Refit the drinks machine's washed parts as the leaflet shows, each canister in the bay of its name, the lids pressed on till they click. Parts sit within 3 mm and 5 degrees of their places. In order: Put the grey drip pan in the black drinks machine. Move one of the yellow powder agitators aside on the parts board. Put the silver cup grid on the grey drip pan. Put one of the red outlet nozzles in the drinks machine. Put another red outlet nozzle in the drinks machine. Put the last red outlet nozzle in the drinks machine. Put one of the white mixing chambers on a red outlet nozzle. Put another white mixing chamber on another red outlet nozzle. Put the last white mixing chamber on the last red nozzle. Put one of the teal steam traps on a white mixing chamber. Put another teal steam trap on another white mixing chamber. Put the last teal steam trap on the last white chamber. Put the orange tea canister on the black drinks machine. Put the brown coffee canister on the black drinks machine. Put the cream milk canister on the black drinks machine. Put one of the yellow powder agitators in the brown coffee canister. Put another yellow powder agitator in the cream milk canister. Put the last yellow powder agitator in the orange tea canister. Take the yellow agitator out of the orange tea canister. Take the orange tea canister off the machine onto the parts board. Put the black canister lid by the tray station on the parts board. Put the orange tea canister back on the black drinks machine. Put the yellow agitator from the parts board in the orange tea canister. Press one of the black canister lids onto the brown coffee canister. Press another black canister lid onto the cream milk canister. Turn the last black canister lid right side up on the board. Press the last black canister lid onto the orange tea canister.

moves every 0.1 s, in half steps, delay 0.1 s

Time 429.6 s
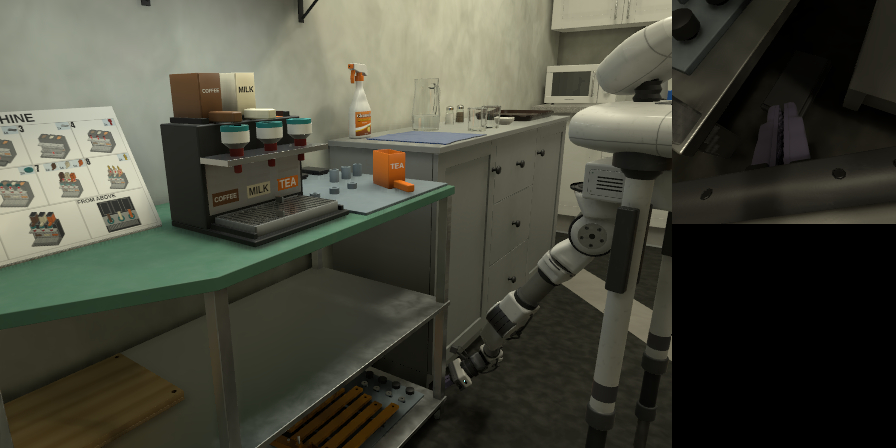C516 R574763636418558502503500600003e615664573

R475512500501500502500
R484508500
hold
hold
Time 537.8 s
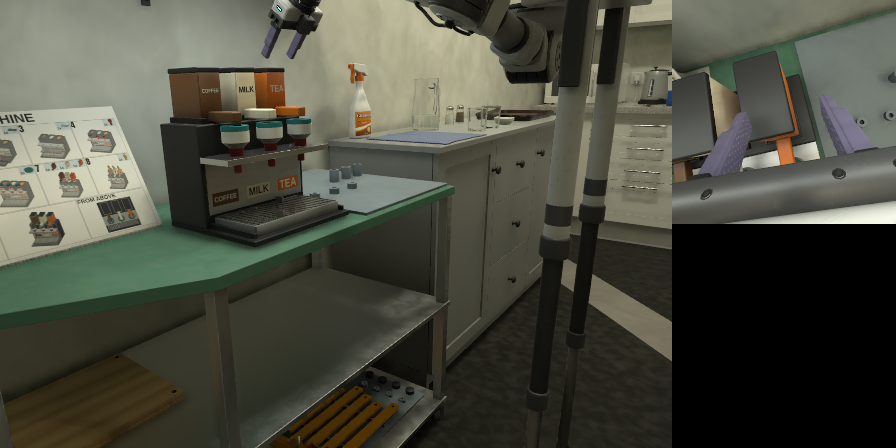C516 R466484556451577541566501576068e551467470

R599534502499512498500
R597532517499512498500
R591532536501512497500
R576526558
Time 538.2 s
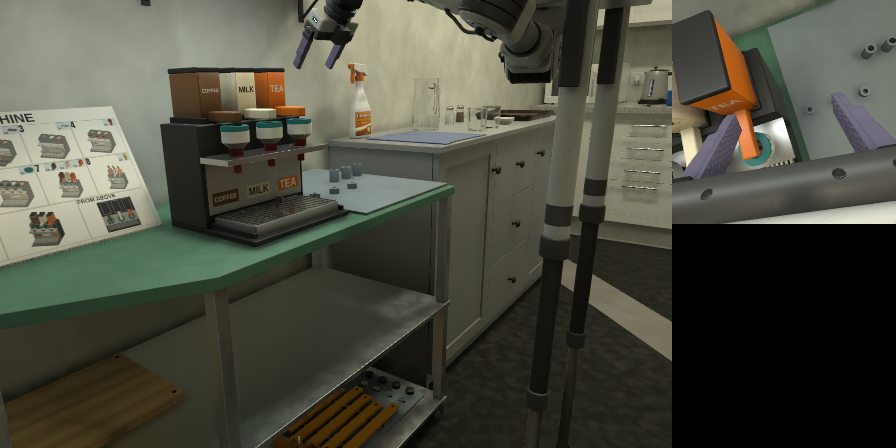C516 R487491558455578544571501570090e561471461

R558520580499506498500
R541514594499506498500
R528510599499506498500
R517508600502508499500
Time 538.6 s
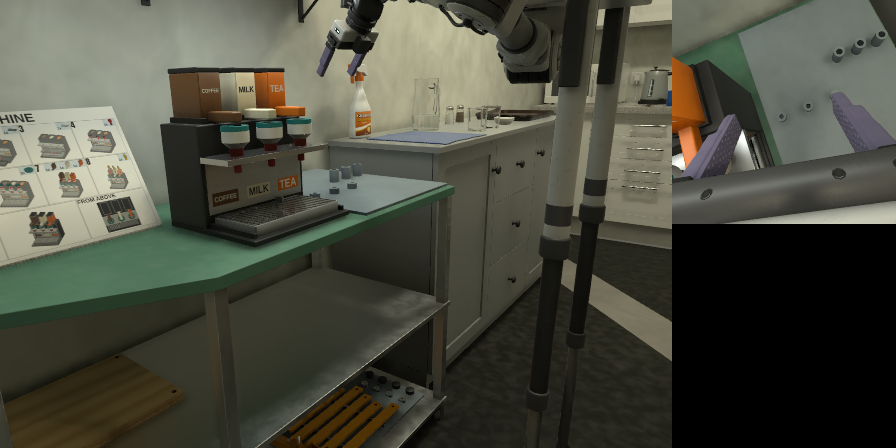C516 R498495577458578546574501567090e554466468

R509506603502508499500
R500510603503510501500
R497514600503512501500
R496514583504512503500
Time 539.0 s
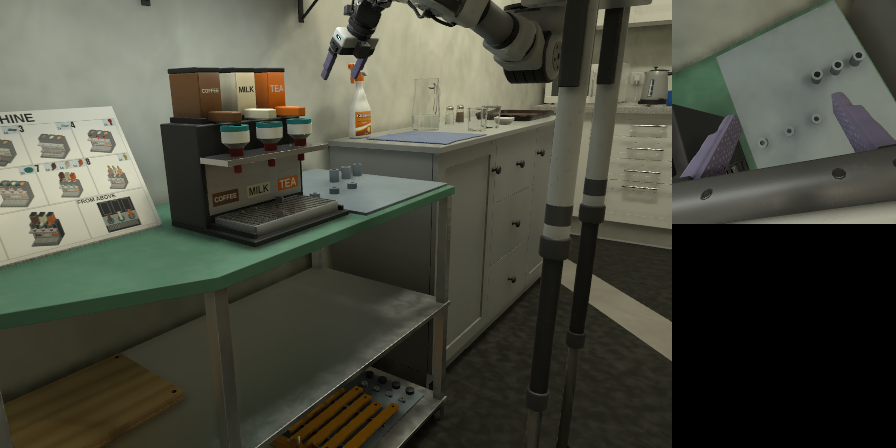C516 R499497599461578550579500561090e540462482

R497512561504510503500
R497506531
R499502510
hold
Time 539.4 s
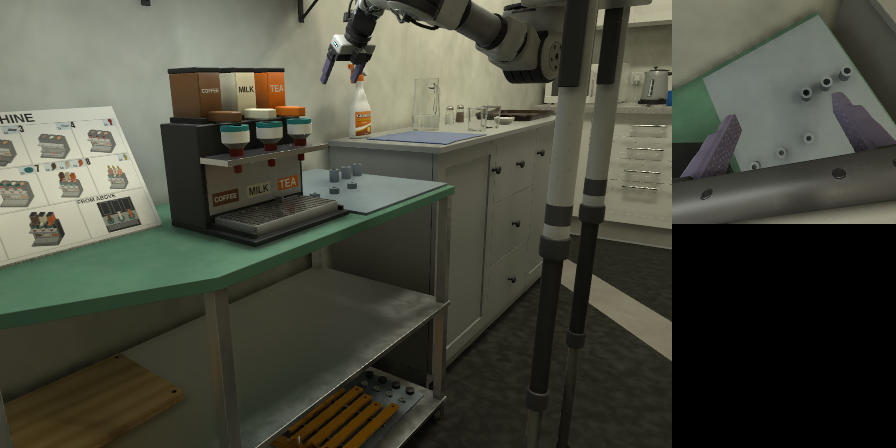C516 R498499607463577553582500558090e535462488

hold
R500500500
hold
hold
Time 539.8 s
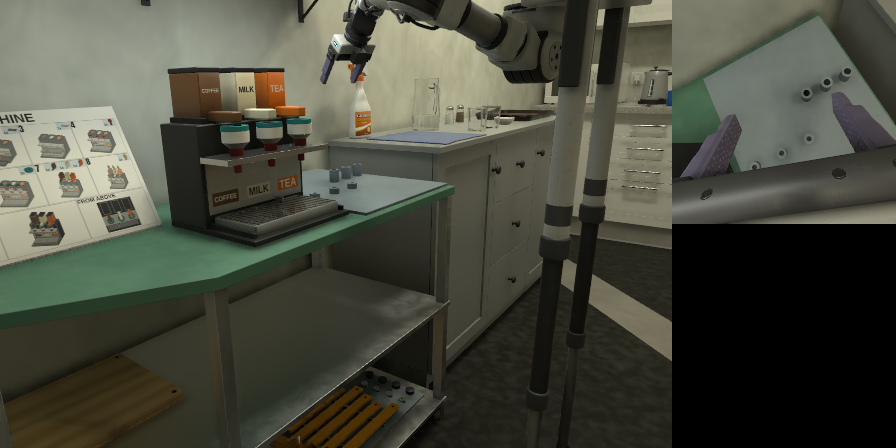C516 R498499607463576553582500558090e535463488

hold
hold
hold
hold
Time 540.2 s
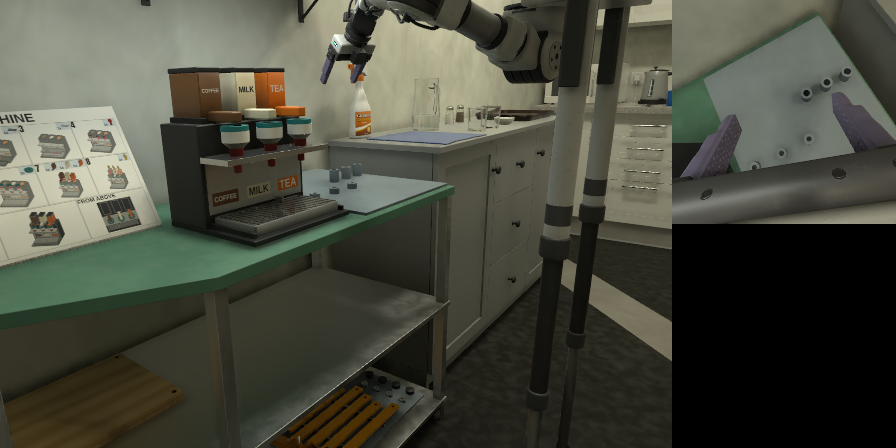C516 R498499607463576553582500558090e535463488

done
